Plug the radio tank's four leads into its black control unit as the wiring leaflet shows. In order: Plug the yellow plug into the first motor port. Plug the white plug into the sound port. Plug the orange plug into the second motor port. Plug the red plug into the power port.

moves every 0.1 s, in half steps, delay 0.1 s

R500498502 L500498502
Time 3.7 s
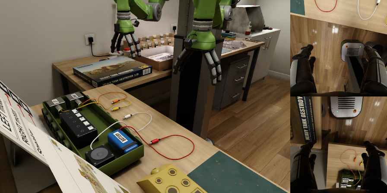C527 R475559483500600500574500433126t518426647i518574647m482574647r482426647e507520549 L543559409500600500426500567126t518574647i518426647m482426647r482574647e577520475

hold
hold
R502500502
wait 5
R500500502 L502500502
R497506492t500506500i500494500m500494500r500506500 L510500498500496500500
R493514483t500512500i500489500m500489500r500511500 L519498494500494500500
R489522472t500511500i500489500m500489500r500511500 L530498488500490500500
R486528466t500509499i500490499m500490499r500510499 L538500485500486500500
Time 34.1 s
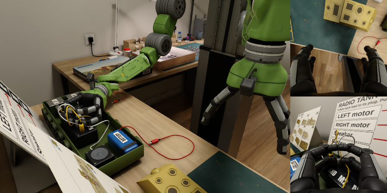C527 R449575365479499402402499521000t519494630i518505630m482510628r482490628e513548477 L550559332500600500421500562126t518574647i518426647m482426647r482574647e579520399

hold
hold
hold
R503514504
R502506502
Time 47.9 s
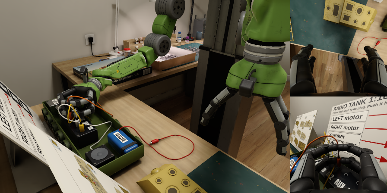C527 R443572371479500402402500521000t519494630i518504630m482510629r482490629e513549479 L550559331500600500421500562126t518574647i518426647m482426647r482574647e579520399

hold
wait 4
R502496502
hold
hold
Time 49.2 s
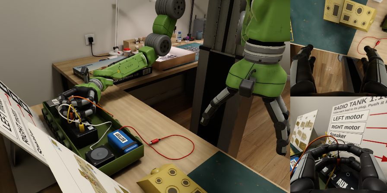C527 R444572370479500402402502521000t519494630i518504630m482510629r482490629e514549479 L550559331500600500421500562126t518574647i518426647m482426647r482574647e579520399

R502496502
R502498502
R500504502
R500510502
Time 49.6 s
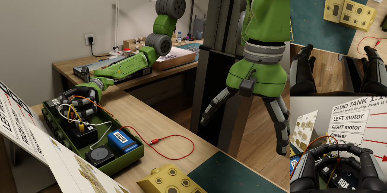C527 R444572370479500402402502521000t519494630i518504630m482510629r482490629e514549479 L550559331500600500421500562126t518574647i518426647m482426647r482574647e579520399

R501514504
R503520504
R505526505
R505530505
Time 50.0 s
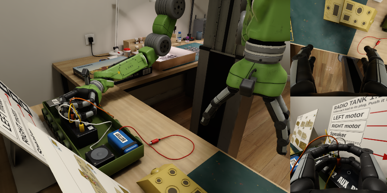C527 R444574370479499402402502521000t519494630i518504630m482510628r482489629e513549479 L550559332500600500421500562126t518574647i518426647m482426647r482574647e579520399

R503528506502500498500
hold
hold
hold
hold
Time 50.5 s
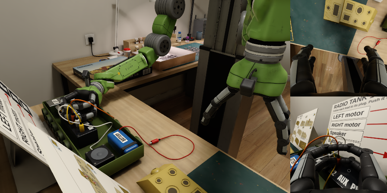C527 R444575371479499402402502521000t519494630i518504630m482510629r482490628e513549478 L550559332500600500421500562126t518574647i518426647m482426647r482574647e579520399

R503514504
R503506504
R503502504
R501498504
hold
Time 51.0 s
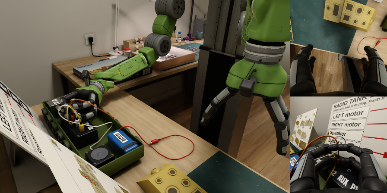C527 R444575371479500402402502521000t519494630i518504630m482510629r482490628e513549479 L550559331500600500421500562126t518574647i518426647m482426647r482574647e579520399

hold
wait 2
Rt500517486i500473477m500474481r500526481
Rt500506493i500488489m500487491r500514491
Rt500491501i500508499m500503500r500497500
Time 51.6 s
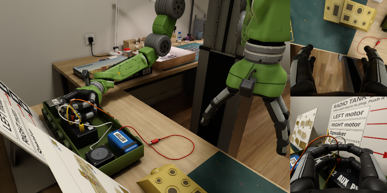C527 R444575371479500402402502521000t519494630i518504630m482510629r482489629e514549479 L550559331500600500421500562126t518574647i518426647m482426647r482574647e579520399

Rt500486503i500516501m500509502r500491502
Rt499486502i500517502m500510502r500490502
Rt499492501i500511502m500509502r500491502
R502498500t500499499i500504500m500503500r500497500
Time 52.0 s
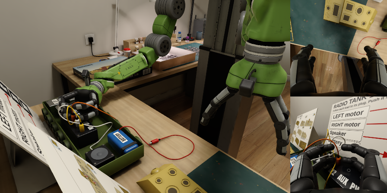C527 R444575371479500402402502521019t519481632i518517630m482517630r482483630e514549479 L550559331500600500421500562126t518574647i518426647m482426647r482574647e579520399

hold
Ri500499500
Rm500499500r500501500
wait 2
R505492517498502502500t500494500i500506500m500506500r500494500
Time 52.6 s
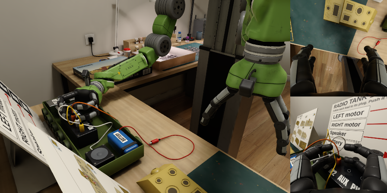C527 R444575371479500402402502521024t519480631i518520630m482520630r482480630e514549479 L550559331500600500421500562126t518574647i518426647m482426647r482574647e579520399

R512484534497504505500t500488501i500512500m500512500r500489500
R526474552495504505500t500486505i500516507m500516507r500484507
R541466560494502509500t500486511i500518514m500518514r500482514
R562464552498494521500t500487514i500514514m500514514r500486514
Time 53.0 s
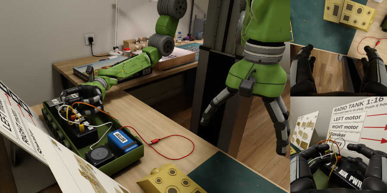C527 R447572377477498403403500523045t519469632i518530632m482530632r482470632e520551484 L550559331500600500421500562126t518574647i518426647m482426647r482574647e579520399

R578466537506480533500
R582474516514466544500
R582482495522458553500
R578490484526452556500
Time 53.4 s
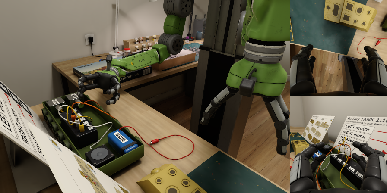C527 R463565385490499400403477510072t519457647i518544646m482544646r482456646e530551492 L550559332500600500421500562126t518574647i518426647m482426647r482574647e579520399

R577496478529448558500t500499500
R575502474531446559500
R572504473533446561500
R566508472533448561500
